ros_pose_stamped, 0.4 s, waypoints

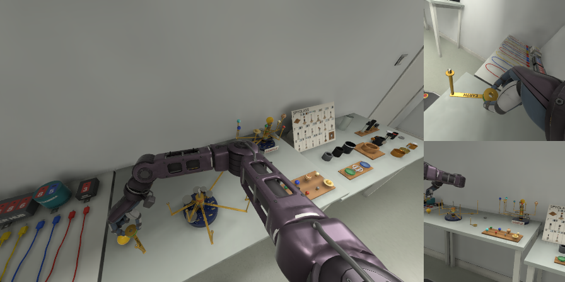R 374 126 169, -27 0 -96, -1 100 0, 16, tips 13 18 104, 14 56 105, 6 37 53, -8 34 48, -18 34 44. Base. Camera 131 -34 636, 72 -29 -63, -38 -93 0
pose: {position: {x: 0.3739, y: 0.1260, z: 0.1687}, orientation: {x: 0.003, y: -0.991, z: 0.001, w: 0.135}}
gripper: {position: 0.0160}
thumb: {thumb_x: 0.0126, thumb_y: 0.0182, thumb_z: 0.1042}
index: {index_x: 0.0135, index_y: 0.0562, index_z: 0.1050}
middle: {middle_x: 0.0056, middle_y: 0.0374, middle_z: 0.0529}
ring: {ring_x: -0.0083, ring_y: 0.0338, ring_z: 0.0484}
little: {little_x: -0.0182, little_y: 0.0339, little_z: 0.0438}
base: {forward: 0.0000, left: 0.0000, turn_left: 0.000}

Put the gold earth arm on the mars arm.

pose: {position: {x: 0.3973, y: 0.0353, z: 0.2109}, orientation: {x: -0.021, y: -0.990, z: -0.003, w: 0.136}}
gripper: {position: 0.0009}
thumb: {thumb_x: 0.0151, thumb_y: 0.0402, thumb_z: 0.0982}
index: {index_x: 0.0163, index_y: 0.0344, index_z: 0.0969}
middle: {middle_x: 0.0056, middle_y: 0.0376, middle_z: 0.0525}
ring: {ring_x: -0.0083, ring_y: 0.0341, ring_z: 0.0479}
little: {little_x: -0.0180, little_y: 0.0341, little_z: 0.0437}
base: {forward: 0.0002, left: -0.0002, turn_left: 0.000}
